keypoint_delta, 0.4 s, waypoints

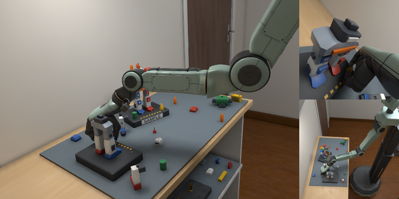R -204 442 761, -6 100 1, -98 -6 16, 6, tips 24 37 128, 24 70 131, 8 54 76, -14 52 68. Base. Camera 476, -3 36 93, 100 8 0

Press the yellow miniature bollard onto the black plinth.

R499499500496499501508500499t501515494i503486493m500499501r500500500 B500500500
